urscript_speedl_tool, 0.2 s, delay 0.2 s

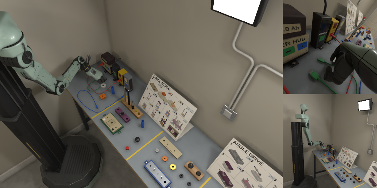R -352 1352 1274, 11 97 21, 87 1 -49, 14, tips 22 33 129, 23 80 131, 8 52 89, -13 48 79. Base. Camera 1379, 0 77 64, 100 0 0

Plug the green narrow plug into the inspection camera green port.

speedl(in_tool([-0.010, 0.024, -0.002, 0.00, 0.00, 0.04]), a=5)
rq_move(223)
set_thumb([0.000, 0.000, 0.000])
set_index([0.000, 0.000, 0.000])
set_middle([0.000, 0.000, 0.000])
set_ring([0.000, 0.000, 0.000])
set_base([0.000, 0.000, 0.00])
